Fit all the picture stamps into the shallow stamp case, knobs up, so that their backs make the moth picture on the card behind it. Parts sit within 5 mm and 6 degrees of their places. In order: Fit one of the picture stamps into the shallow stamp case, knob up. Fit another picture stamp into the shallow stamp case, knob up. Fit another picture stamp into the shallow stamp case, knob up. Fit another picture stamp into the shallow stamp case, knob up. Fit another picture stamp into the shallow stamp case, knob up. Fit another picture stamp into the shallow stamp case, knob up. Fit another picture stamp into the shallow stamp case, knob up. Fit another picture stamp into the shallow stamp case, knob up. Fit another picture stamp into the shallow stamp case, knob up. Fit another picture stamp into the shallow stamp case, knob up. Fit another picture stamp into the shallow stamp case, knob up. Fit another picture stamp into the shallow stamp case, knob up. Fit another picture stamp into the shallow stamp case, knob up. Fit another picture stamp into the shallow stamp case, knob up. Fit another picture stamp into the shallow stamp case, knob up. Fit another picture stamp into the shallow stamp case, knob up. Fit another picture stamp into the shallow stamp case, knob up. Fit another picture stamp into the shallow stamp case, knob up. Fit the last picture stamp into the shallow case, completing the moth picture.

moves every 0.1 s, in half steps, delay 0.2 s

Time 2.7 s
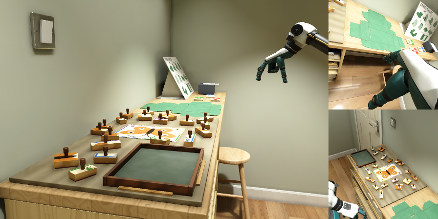C511 R616525558493600497428497569096t515488623i524605624m506606625r490540567l479539559e673510479

R392528443501500496500
R395518440501498496500
R403512438503498495500
R414506439503498495500
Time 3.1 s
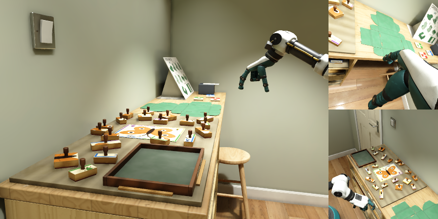C511 R595533549495600496429499571096t515488623i524605624m506606625r490540567l479539559e654514471

R424502443503496495500
R434496449504496497500
R445496453504496497500
R459494463
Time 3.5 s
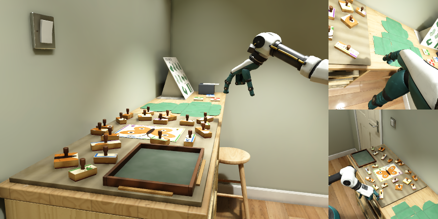C511 R575536536498600498428500569096t515488623i524605624m506606625r490540567l479539559e640514462

R473494474502498500500
R485496484
hold
hold
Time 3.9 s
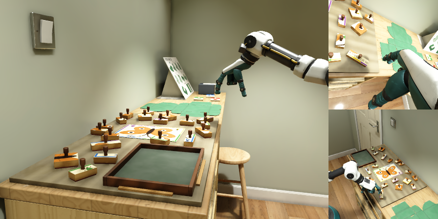C511 R565536529500600500427500568096t515488623i524605624m506606625r490540567l479539559e633513457

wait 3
R501494494
R503492493
hold
hold
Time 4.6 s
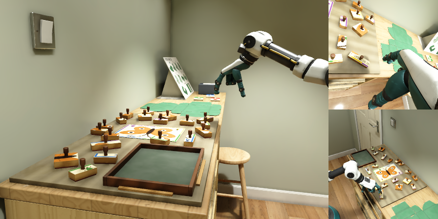C511 R565536529499600500426500568096t515488623i524605624m506606625r490540567l479539559e633514456

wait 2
R499498496
Re502488498
Re504478497
Re505468495
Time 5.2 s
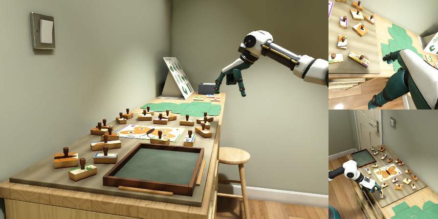C511 R565536528500600500426500568096t515488623i524605624m506606625r490540567l479539559e633514456

Re507468495
Re505466495
Re505464495
R502498498e506468497
